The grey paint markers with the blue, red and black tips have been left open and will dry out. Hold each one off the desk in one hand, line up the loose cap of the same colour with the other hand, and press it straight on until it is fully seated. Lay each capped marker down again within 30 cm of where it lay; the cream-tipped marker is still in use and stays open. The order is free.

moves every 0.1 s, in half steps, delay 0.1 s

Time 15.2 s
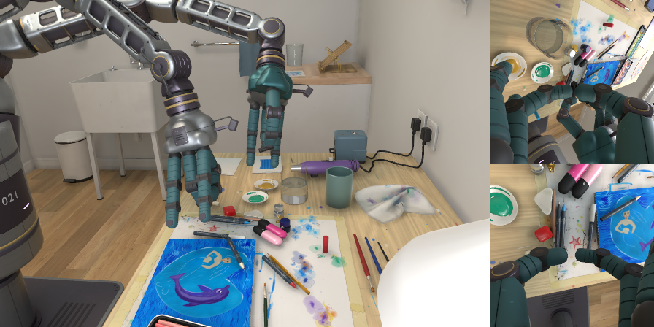C523 R475614460523594475480479404013t500477707i537659711m500518710r463661710e366475521 L513589490493579439511440421003t500520709i537375732m500488711r463375732e413494568

R498516501i500506494e509522504
R497518499r500506495
R496520497i500507494 Li500501500m500511495r500501500
R497520499r500504496
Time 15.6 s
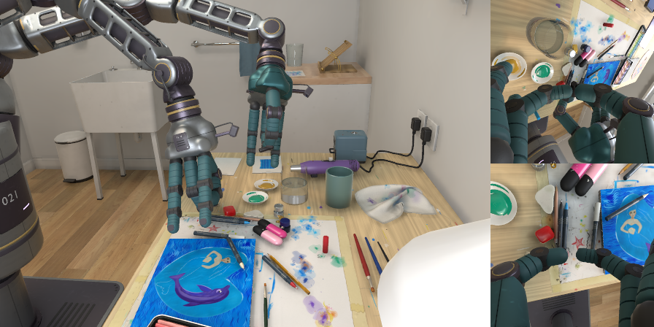C523 R475619460523594474480479404013t500477708i537659711m500519710r463664707e368478522 L513589490493579439511440421003t500520709i537375732m500488711r463375732e413494568

R497518499i500506494
R497516499i500502498r500499501
R499512498i500501499
R498508496i500504496
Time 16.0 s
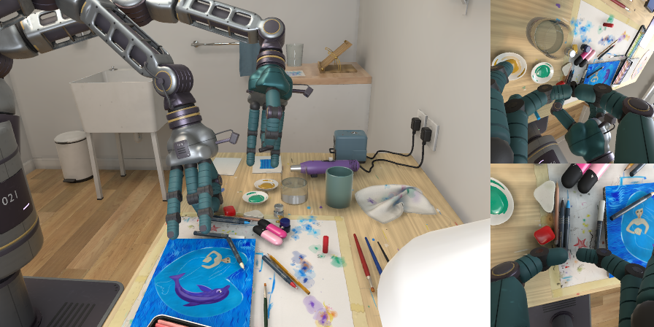C523 R475623460523594474480479404013t500477708i537661710m500519710r463665706e369480521 L513589490493579439511440421003t500519709i537376732m500487712r463376732e413494568

hold
Ri500504496
R497496499
hold
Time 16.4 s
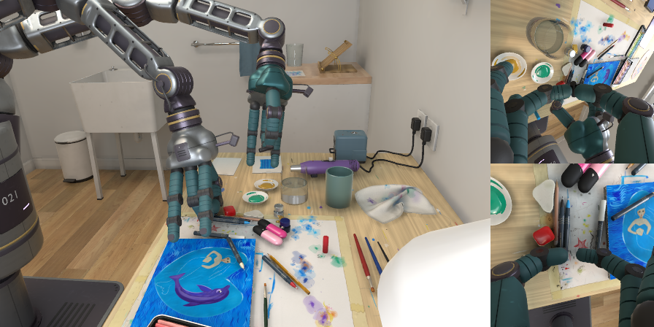C523 R475624460523594475480479404013t500477708i537661710m500519710r463664707e369480521 L513589490493579439511440421003t500519708i537376732m500487712r463376732e413494568

hold
R497494499t500496500m500504500 Lm500512493
R498490496t500491500m500510500
R497482495t500486500m500515500
R498478492t500484506m500518508
R498476492t500484515m500518519
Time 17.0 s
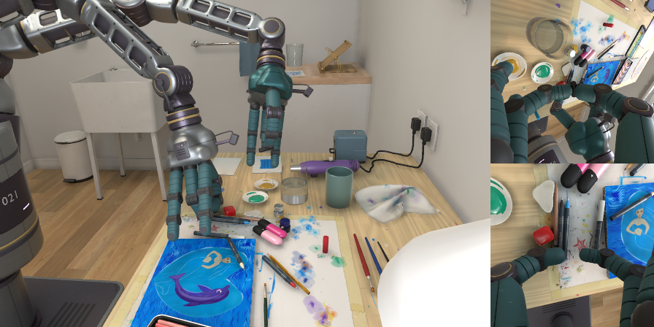C523 R475622460523594475481479404034t500468708i537661710m500530711r463664707e369479521 L513589490493579439511440421003t500519708i537376732m500487712r463376732e413494568

R498476492t500480524m500516522
R499476494t500484519m500511515
R499476494t500490511m500506507
R498478492t500495504m500503502
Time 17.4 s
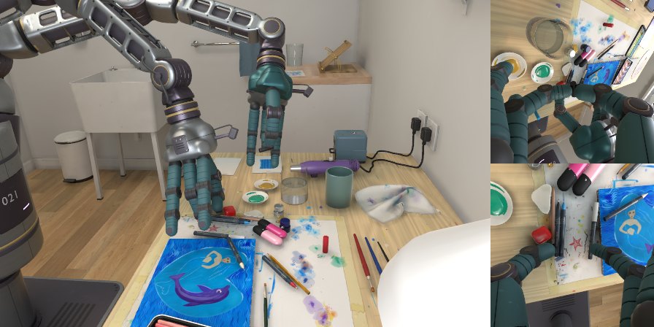C523 R475617458523594475481479404076t500446731i537661710m500550733r463664707e368476520 L513589490493579439511440421003t500519708i537376732m500487712r463376732e413494568

R498478492t500499500
R500482491500502500500t500501499
R499486489
R498492487500502500500
